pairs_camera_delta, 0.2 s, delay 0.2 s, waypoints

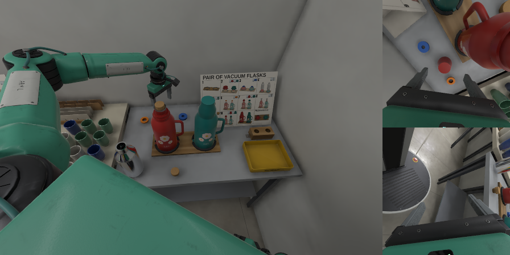R 129 444 597, -68 21 71, -44 -89 -15, 110. L -145 -131 816, -1 64 77, -61 61 -51, 92. Base. Head 27 50. Camera 737, 0 -64 -77

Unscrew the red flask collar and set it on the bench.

R: position x=+1 y=+0 z=+0 rotation rx=+0.3 ry=-0.2 rz=-0.5 | L: position x=+37 y=-2 z=-85 rotation rx=-0.4 ry=+31.5 rz=+37.7 | base forward=+0 left=-1 turn_left=+0.0
